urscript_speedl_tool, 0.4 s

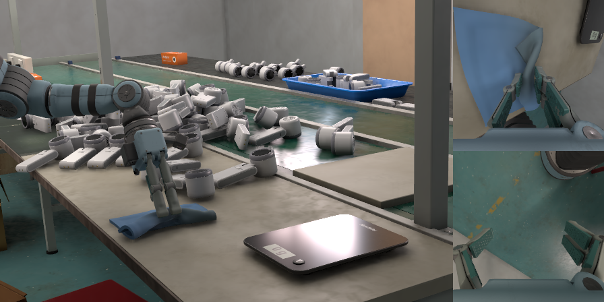R -345 315 507, 0 100 0, 29 0 96, 120. L -136 382 1189, 26 83 -50, 38 -56 -73, 23. Camera 1163, -1 23 97, 100 6 0

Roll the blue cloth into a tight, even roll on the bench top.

speedl(in_tool([0.000, 0.000, 0.000, 0.00, 0.00, 0.00]), a=5) # right
rq_move(0) # right
speedl(in_tool([0.000, -0.039, -0.022, 0.69, -0.01, 0.00]), a=5) # left
rq_move(166) # left
